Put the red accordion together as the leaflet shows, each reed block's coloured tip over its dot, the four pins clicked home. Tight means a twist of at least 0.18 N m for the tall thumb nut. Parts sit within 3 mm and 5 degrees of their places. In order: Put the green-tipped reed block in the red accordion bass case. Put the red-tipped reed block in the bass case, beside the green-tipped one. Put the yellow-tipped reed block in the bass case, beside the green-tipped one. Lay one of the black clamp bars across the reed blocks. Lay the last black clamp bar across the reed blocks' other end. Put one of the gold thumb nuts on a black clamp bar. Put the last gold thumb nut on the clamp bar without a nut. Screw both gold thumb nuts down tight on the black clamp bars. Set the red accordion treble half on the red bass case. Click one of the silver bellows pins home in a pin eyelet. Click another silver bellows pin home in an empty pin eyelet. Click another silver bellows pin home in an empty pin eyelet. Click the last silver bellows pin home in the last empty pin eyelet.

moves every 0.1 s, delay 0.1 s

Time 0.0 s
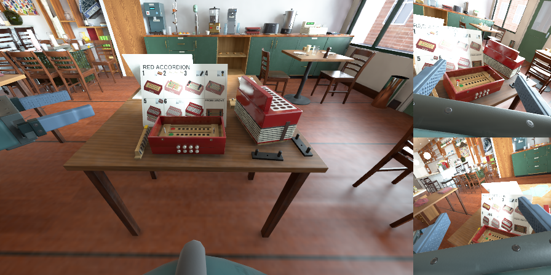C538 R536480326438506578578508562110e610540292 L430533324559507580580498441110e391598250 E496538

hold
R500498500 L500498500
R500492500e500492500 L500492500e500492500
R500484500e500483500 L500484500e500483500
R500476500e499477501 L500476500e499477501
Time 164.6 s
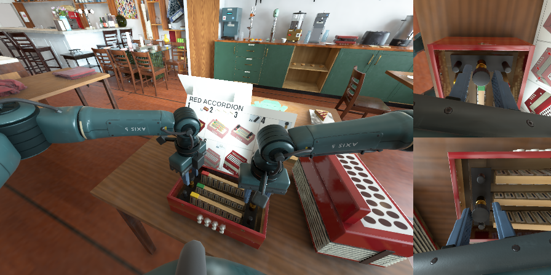C538 R530604310500600501400500497034e602531298 L484604329500600500540500592034e414535303 E496538

R500500500500489500500 L500500500500489500500
R500500500500531500500e500498500 L500500500500531501500
R499500500500552500500 L500500501500552500500
R499500500500556500500 L500500501500557500500
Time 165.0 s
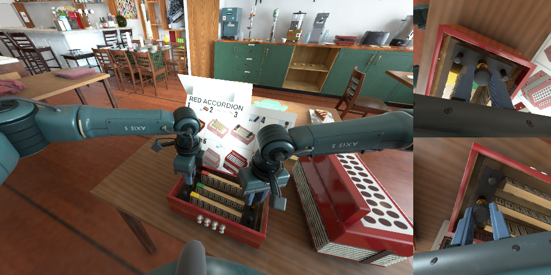C538 R530603310500600501400500499025e602531298 L484604329500600500541500591025e414536303 E496538

R499500500500557500500 L500500501500558500500
R498500500500557500500e500499501 L500500501500558500500
R498500500500557500500 L500500501500557500500
R497500500500557500500 L500500501499557501500
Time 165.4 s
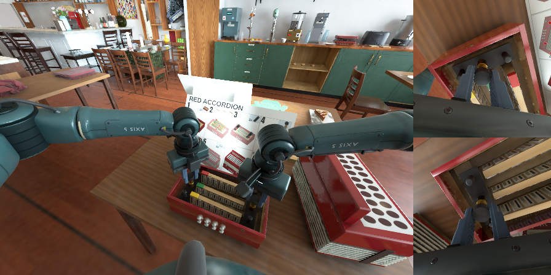C538 R531604310500600500431500573025e602532298 L484605329500600500595500532025e414537303 E496538

R497500500500557501500e500500500 L500500501499557501500
R497500501500556501500 L501500501500557501500
R497500501501557501500 L501500501500558500500e503498501
R496500502501557501500 L501500501500558500500
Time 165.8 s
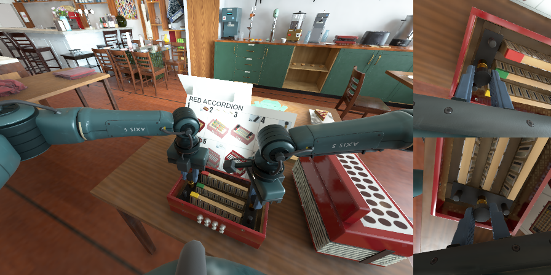C538 R531604309501600500506500600025e603531298 L484605329500600500588500453025e414537303 E496538

R496500502501557501500 L501500501500558500500
R497500503501557501500e499500500 L501500501500558500500
R497500503502557501500 L501500501500558500500
R497500504502557500500 L501500501500557500500
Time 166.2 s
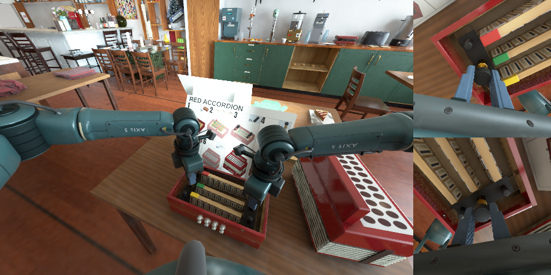C538 R531603309500600499578500563025e603532298 L484604329500600500524500403025e414537303 E496538

R498500504502557500500 L501500501499557501500
R498500504502557500500e499499501 L501500501499558501500e502498501
R498500504502557500500e499498501 L501501501499558500500
R499500504501557500500e498499501 L501501501499558500500
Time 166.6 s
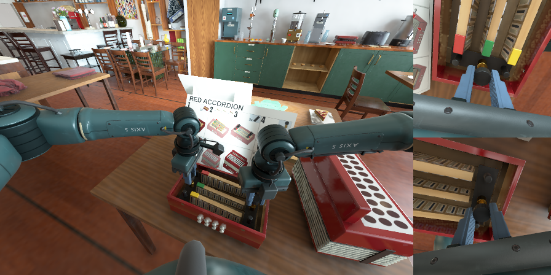C538 R530604309500600499599500486025e603532298 L484605329500600500446500416025e414537303 E496538

R499500504501557500500e498501501 L501501501499558500500
R500500504501557500500e500501500 L500501501499557501500
R500500504501557499500e499501501 L500501501499557501500
R500500503501554499500e499500501 L500501501499554501500
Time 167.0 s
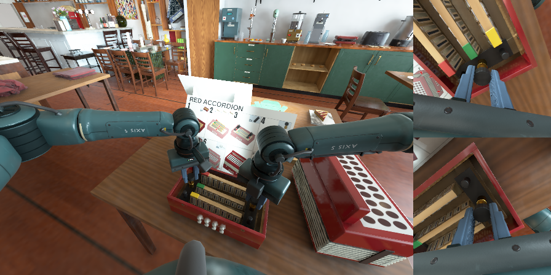C538 R530604309500600500557500418025e603533298 L484605329501600500402501483025e414538303 E496538

R501500503501535500500 L500501501500535501500
R501500503500514500500 L500501501500514501500
hold
hold
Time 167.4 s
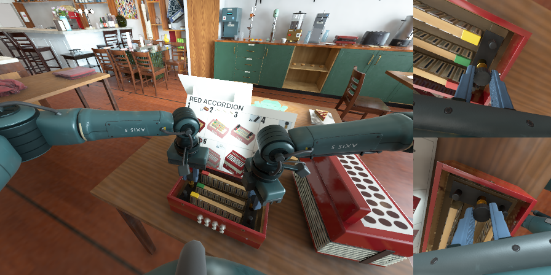C538 R530604309500600500520500402025e603533298 L484605329501600500403501524025e414538303 E496538

R500500501500500500500
hold
hold
hold
R500500500
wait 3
R500500501500496500510 L500501501500496500510
R500500501501476500509 L500501501501476500509
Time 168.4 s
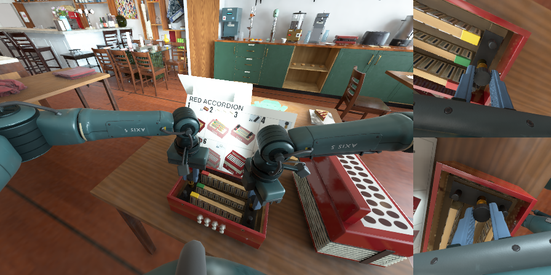C538 R530604309500600500522500402025e603533298 L484605329501600500402501522030e414538303 E496538

R501500502501454500500 L500500500501453501500
R501500501500442500500e499498500 L500500499500442500500
R500500501500440500500 L500500500500440500500
R500500500500439500500 L500500500500439500500
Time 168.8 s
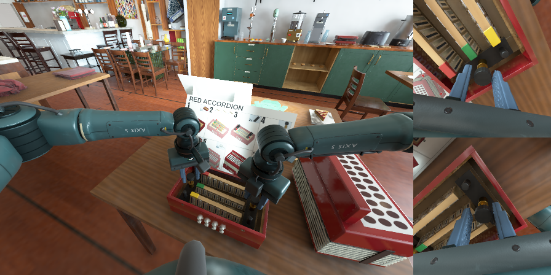C538 R530604310500600500583501444034e603533298 L484605329500600500414500449034e414538303 E496538

R500501499500439500500e500499500 L501500500501439500500
R500500500500439500500 L501500500501439499500
R500500500500439500500 L500500500501440499500
R500500500500439500500e499498500 L499500500500439500500e499497500
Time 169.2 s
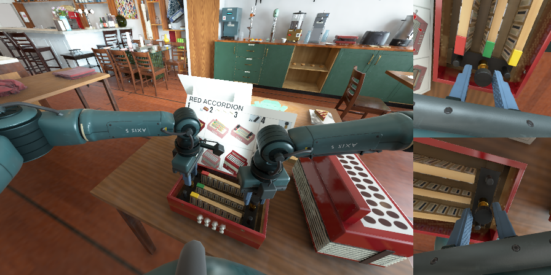C538 R530604310500600500596500529034e603533298 L484605329500600500485500401034e414538303 E496538

R500500500500439500500 L500500500500439500500
R500500500500440500500 L500500500501439500500
R500500500500439500500 L500500500501439500500
R500500500500439500500e500497500 L500500500501440500500
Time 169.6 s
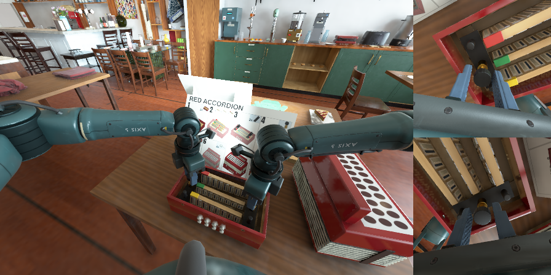C538 R530604310500600500538500592034e603532298 L484605329500600500568500426034e414537303 E496538

R500500500500447500467 L500500500501447499467
R500500500500484500500 L500500500500484500500
R500500500500525500500 L500500500499525500500
R500500502501547500500 L500500500499546500500
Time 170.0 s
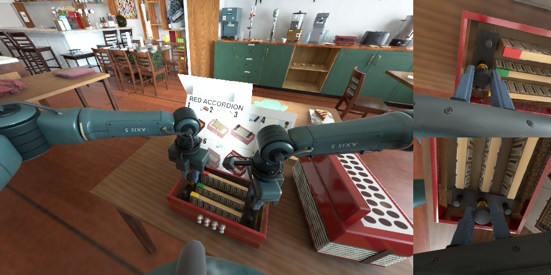C538 R530604309500600500512500599025e602532298 L484605329500600500584500446025e414538303 E496538

R500500502501552500500e500499500 L500500500500551500500e500497500
R500500501500552500500 L500500500500551500500
R500500501500552500500 L500500500500551500500
R500500501500553500500e499499500 L500500501500552501500
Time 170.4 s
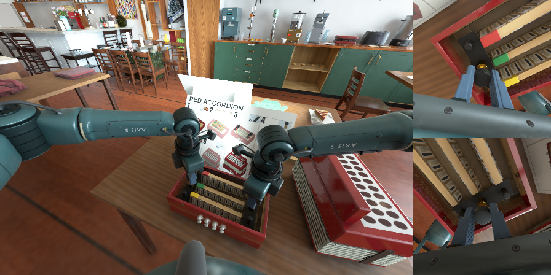C538 R530604309500600500576500565025e603533298 L484605329500600500526500404025e414537303 E496538

R500500500500549500500 L499500501499549501500
R500500500500538500500 L499500501499538500500
R499500500500524500500 L499500501500524500500
R499500499500513500500 L500500501501512500500
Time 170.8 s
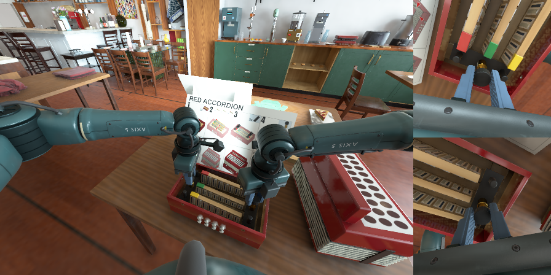C538 R530604310500600500599500516025e603532298 L484605329500600499473499404025e414538303 E496538

hold
hold
R500500500500500500500
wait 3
R500500500500500500516 L500500501500501500516
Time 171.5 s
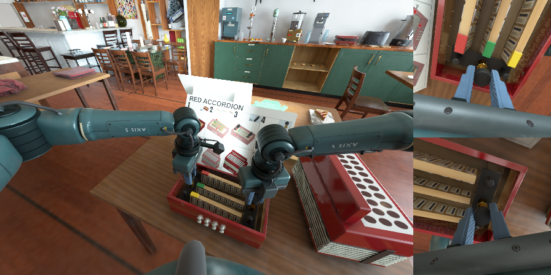C538 R530604310500600501599500512025e603532298 L484605329500600500470500405025e414538303 E496538

hold
hold
hold
hold
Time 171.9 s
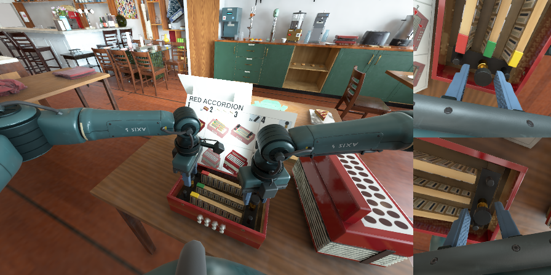C538 R530604310500600501599500512041e603532298 L484605329500600500469500405041e414538303 E496538

hold
R500487500 L498489499
R500473501500499500500 L494477497500499500500
R502462502501495500500 L481473491
R506459501500490500500 L466477485
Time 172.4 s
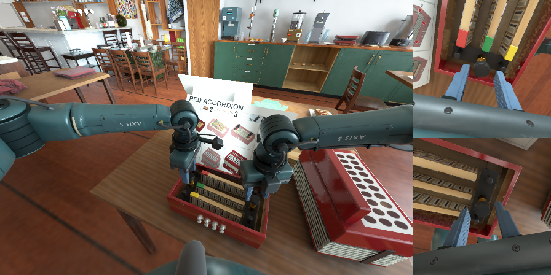C538 R531594310500600501599500515041e604528296 L480597327500600500470500405041e410534302 E496538

R511466502500481500500 L458482482
R516477503500474500530 L458486482
R519483503500471500500 L463491485
R519484503500470500500e513496484 L467495486
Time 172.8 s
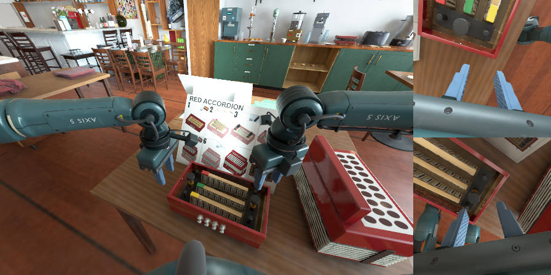C538 R537582311499600501588500547055e610526290 L463591320500600500470500405041e393531292 E496538

R518485503500470499500 L464498485
R518486503500470499500 L458500483
R518487503499469500500 L455505481
R519488503499469500500 L454509481e466506459
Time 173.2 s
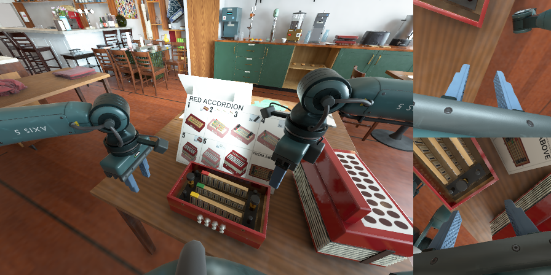C538 R545576312499600501559500581071e615525284 L446591313500600500470500405041e379533279 E496538

R519490503500470499500 L456513481e470507458
R518490503500470500500 L458515482e473508457
R518491503500470500500 L466514485
R518492503500470500500 L476511490
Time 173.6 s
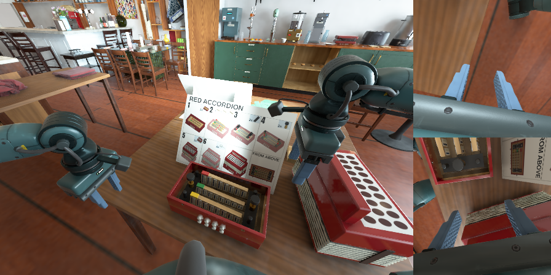C538 R552572314499600500519500598071e619527278 L429597306500600500470500405041e368536262 E496538

R519493504500470500500 L487506495
R519494503500470499500
R518496503500470499500
R518497503500470500500
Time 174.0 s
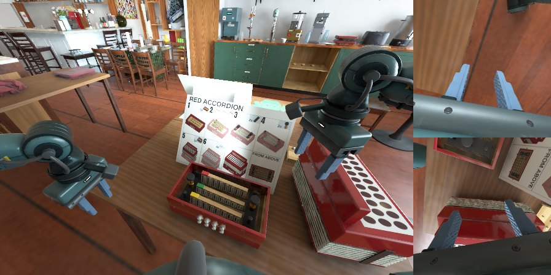C538 R560570315500600500476500597071e622529274 L425599305500600500470500405041e367537258 E496538

R519497503500469500500
R519497503500469500500 L500500500
R518499503500470500500
R518500503500470500500
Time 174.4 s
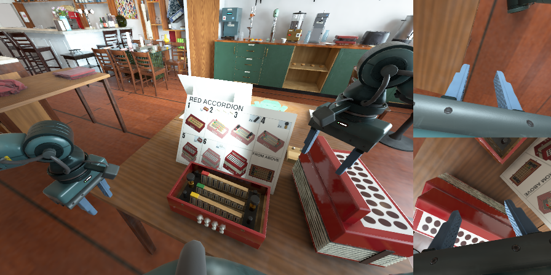C538 R568569316499600500436500577071e624532269 L426599305500600500470500405041e367537258 E496538

R518501503500470499500
R519502504500470499500
R518503504500471500500
R516503502500473500500
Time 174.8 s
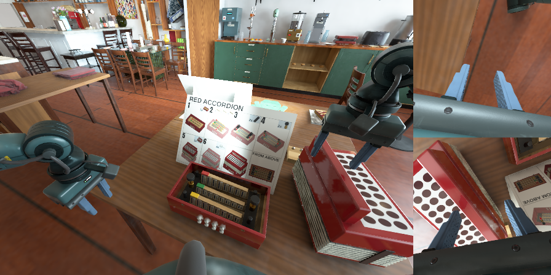C538 R576569318500600500410500543071e626534265 L426599305500600500470500405041e367537258 E496538

R513502502500478500500
R509501502500485500500
R505501501500492500500
hold
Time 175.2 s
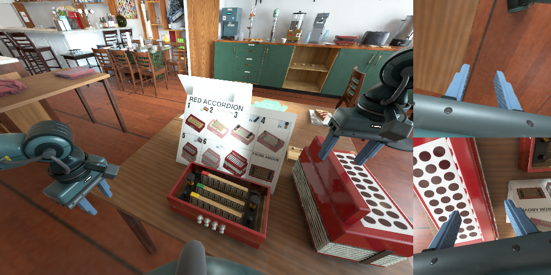C538 R580570319500600500402500520071e627535263 L425599305500600500470500405041e367537258 E496538

hold
hold
R501509500500500500476
R502518501500499500500
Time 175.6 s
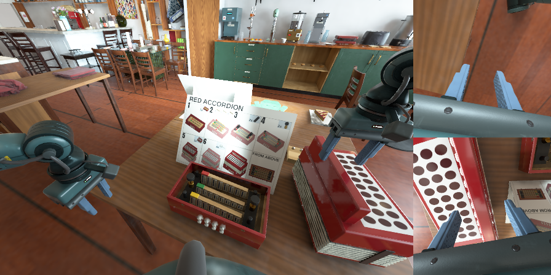C538 R580571319500600500402500520069e627535262 L426599305500600500470500405041e367537258 E496538

R502522501
R501522501
R500521500
R500519500
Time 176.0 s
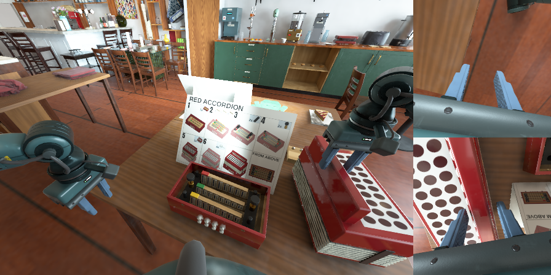C538 R581581319500600500402500519047e627537261 L426599305500600500470500405041e367537258 E496538

R500511500
hold
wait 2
R500500500500500500460
R500500500500500500460
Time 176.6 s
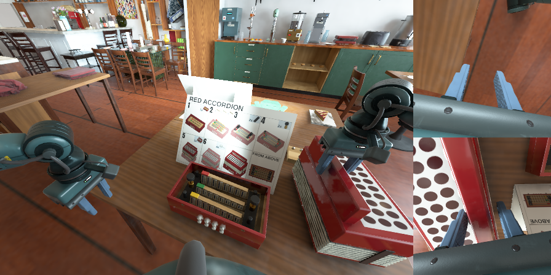C538 R581583319500600500402500519047e628538260 L425599305500600500470500405041e367537258 E496538

R500500500500500500460
R500500500500500500463
hold
hold
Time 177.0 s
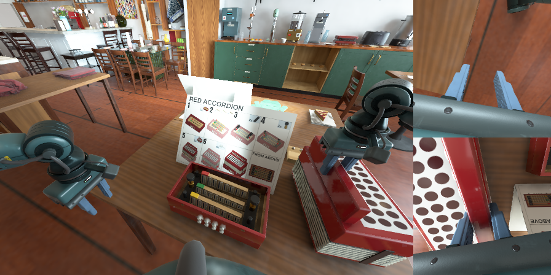C538 R581583319500600500402500519026e628538260 L425599305500600500470500405041e367537258 E496538

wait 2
R499491500
R498481500500501500500
R495467502500504499500e497489507
R493457503500508497500
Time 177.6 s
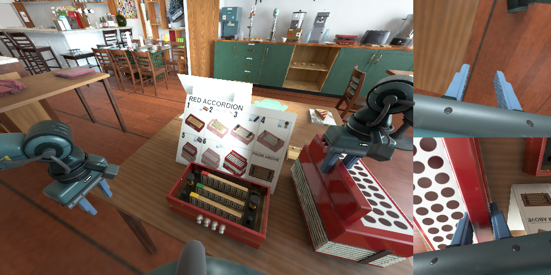C538 R579579319496600500402496522027e627536260 L425598304499600500470500405041e366537258 E496538

R489443504501511495500
R486441504500514495500
R484447505500516495500
R483458504499516496500
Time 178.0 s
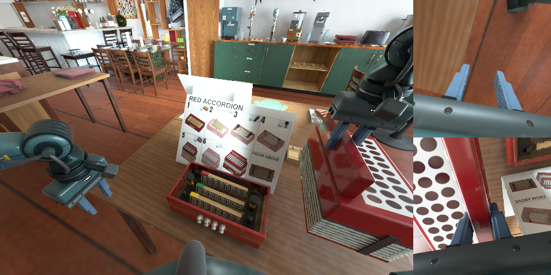C538 R574558321498600501409498542026e623529269 L425598304499600500470500405041e367537258 E496538

R484466504499514497500
R484471504499514497500
R483474504499514497500e487481516
R482474504499515497500e486478514
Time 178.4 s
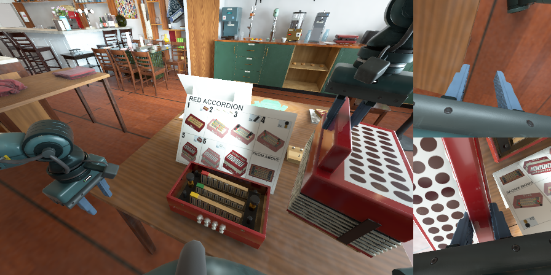C538 R567548323497600502421497561026e619523275 L425598304499600500470500405041e366537258 E496538

R483476504498515497500e485476513
R483479504498514497500e485476511
R482484504498514497500e485476509
R481487504498515497500e485480510
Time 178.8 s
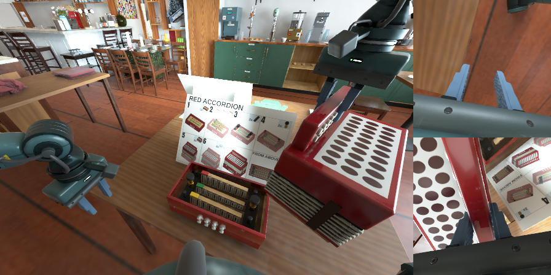C538 R560541325498600503437497578026e614515279 L425598304499600500470500405041e366537258 E496538

R481490504497515497500e485485512
R481492503497515498500e484487513
R480494503497514498500e484488512
R480493503497514498500e484488512
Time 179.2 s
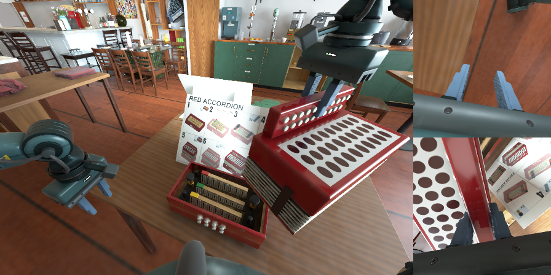C538 R551541328498600503457496590026e609510283 L425598304499600500470500405041e367537258 E496538

R479493503497515498500e482488513
R478493503496515499500e482488512
R478493502496515499500e481489512
R478493502497514499500e481489511
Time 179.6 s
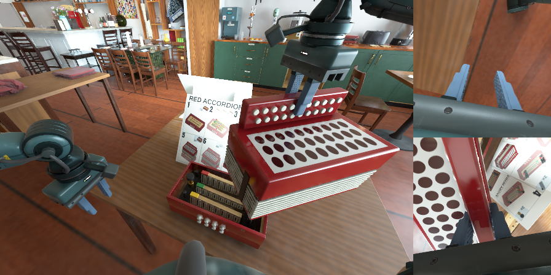C538 R542541330499600503479497598026e603506287 L425598304500600500470500405041e367537258 E496538

R476493502497515499500e480489511
R475493502496515500500e479489511
R475493501496515500500e478489511
R475494501496514500500e479490510
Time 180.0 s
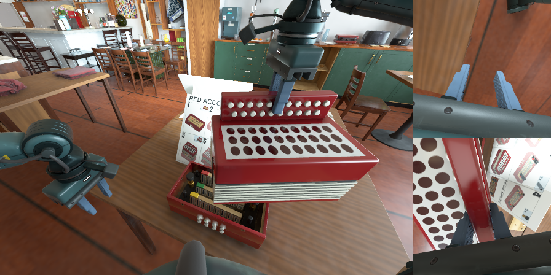C538 R532541331500600503502497600026e595502291 L425598304500600500470500405041e367537258 E496538

R474496501497515500500e477491510
R471500501497516500500e475493511
R467506501496517500500e473495512
R467511501496517501500e474497513
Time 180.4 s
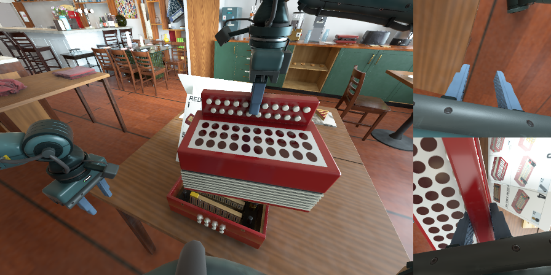C538 R520544333501600503527497596026e585499296 L425598304500600500470500405041e367537258 E496538

R474514501497513502500e481501511
R485514500497507502500e489504508
R494514498496503501500e495506506
R499511498e499506504
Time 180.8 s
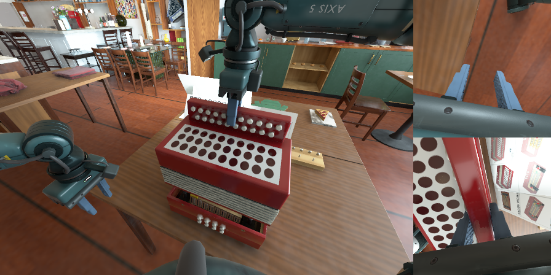C538 R512553334501600503540496591026e580500299 L425598304500600500470500405041e367537258 E496538

R500504497e501505503
Re501503501
hold
R499492498496500502500
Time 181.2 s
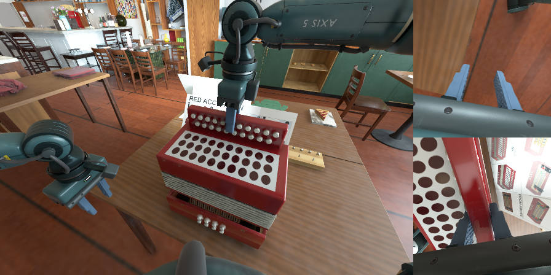C538 R512555333501600503540497592026e580501300 L425598304500600500470500405041e367537258 E496538

R499493498495500502500
hold
R500493498495500502500
hold
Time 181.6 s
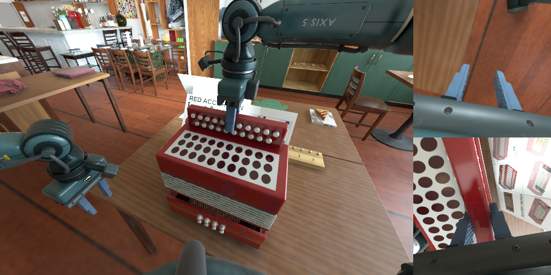C538 R512555334501600501540499592026e580502300 L425598304500600500470500405041e367537258 E496538

hold
hold
R500493497496500502500
R500496498
R500503499495499503500
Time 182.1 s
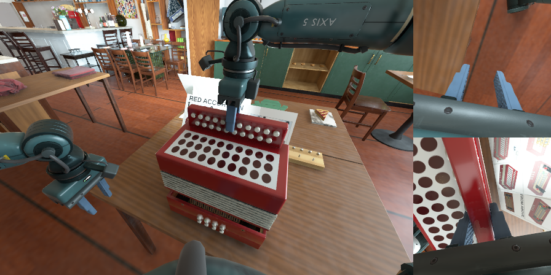C538 R512555334500600500540500592026e580502300 L425598304500600500470500405041e367537258 E496538

R500505499
R500500499496499502500
hold
hold
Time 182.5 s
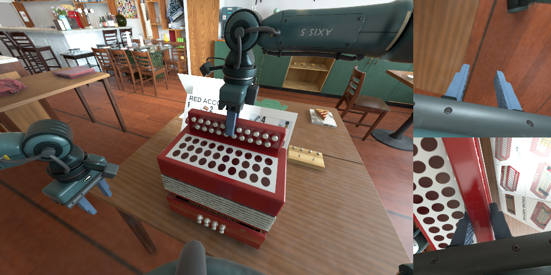C538 R513559334499600500538501592026e581504301 L425598304500600500470500405041e367537258 E496538

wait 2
R500493497
R499493496
R499492496
hold
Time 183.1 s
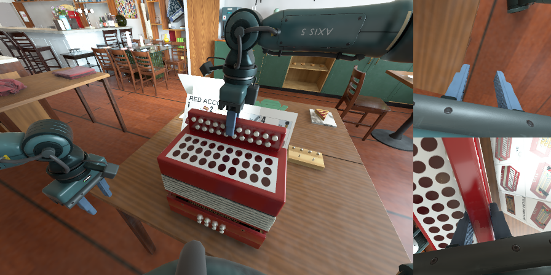C538 R512559334499600500539501592026e581504301 L425598304500600500470500405041e367537258 E496538

hold
hold
R500495498
R501496497496500502500
R501498497495500502500e501499499
